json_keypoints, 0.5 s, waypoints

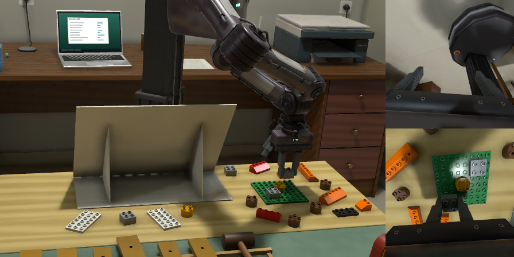R 368 -159 795, 0 0 -100, -81 -59 0, 30. L 185 350 643, -46 -19 -87, 21 -97 10, 110. Base. Camera 642 -1711 1472, -33 88 -34, 93 37 6
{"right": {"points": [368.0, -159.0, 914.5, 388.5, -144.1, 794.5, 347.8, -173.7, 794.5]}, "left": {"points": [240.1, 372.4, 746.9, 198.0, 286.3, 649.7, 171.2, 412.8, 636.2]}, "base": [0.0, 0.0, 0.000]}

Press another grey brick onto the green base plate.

{"right": {"points": [368.0, -158.0, 887.8, 376.1, -152.0, 767.8, 359.9, -163.8, 767.8]}, "left": {"points": [240.0, 372.4, 746.9, 197.9, 286.3, 649.8, 171.2, 412.7, 636.1]}, "base": [-0.1, 0.1, 0.000]}
